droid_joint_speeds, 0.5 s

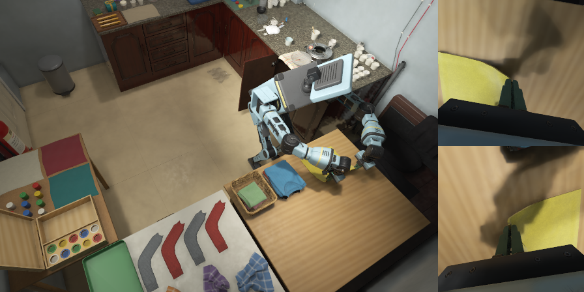R joints 129 12 -93 55 99 -94 -46, 640 -101 836, -10 1 -99, -99 1 10, 4. L joints 128 10 -91 50 96 -97 -51, 654 113 841, -9 1 -100, 100 -1 -9, 3. Torso joints 280. Base. Camera 1040 -1101 2361, -49 27 -83, 45 89 3

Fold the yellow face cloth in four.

[0.04, 0.12, 0.01, 0.27, -0.03, 0.04, 0.16, 1.00, 0.03, 0.14, 0.03, 0.32, -0.01, 0.03, 0.18, 0.96, 0.000, 0.000, 0.000, 0.000]
